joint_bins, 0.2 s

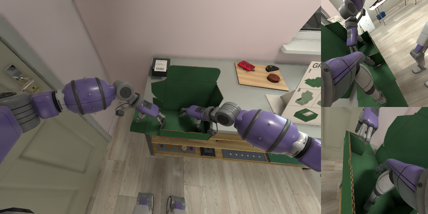R joints 52 49 -69 101 53 -36 -2, 428 -117 814, 3 2 -100, 62 78 4, 96, tips 15 -13 121, 24 105 124, 6 108 125, -10 41 66. L joints 70 44 -83 96 87 -50 -44, 395 85 842, -4 7 -100, -3 100 7, 96, tips 15 12 123, 23 -105 125, 6 -107 125, -10 -40 66. Torso joints 500. Base. Head 5 55. Camera 116 7 1383, 57 5 -82, 9 -100 0

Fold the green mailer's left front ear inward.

128 128 128 128 128 128 128 244 128 127 128 128 128 128 128 127 128 128 128 128 132 113 128 113 140 113 111 255 128 128 128 128 128 128 128 128 128 128 128 128 128 128 128 128 128 128
